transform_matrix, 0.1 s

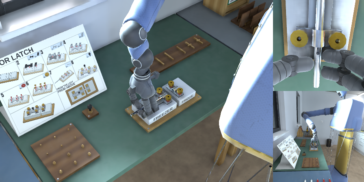R 515 -61 58, 0 0 -100, -94 35 0, 12, tips 0 -19 159, 15 15 160, -15 15 160. Base. Camera 48 766 1111, 36 -61 -71, -86 -52 1
matrix: -0.347 -0.938 -0.003 0.515 -0.938 0.347 0.002 -0.061 -0.001 0.004 -1.000 0.058; gripper: 0.012; thumb: 0.000 -0.019 0.159; index: 0.015 0.015 0.160; middle: -0.015 0.015 0.160
base: 0.000 0.000 0.000

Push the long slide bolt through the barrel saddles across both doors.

gripper: 0.016; thumb: 0.000 -0.020 0.158; index: 0.015 0.019 0.160; middle: -0.015 0.018 0.160
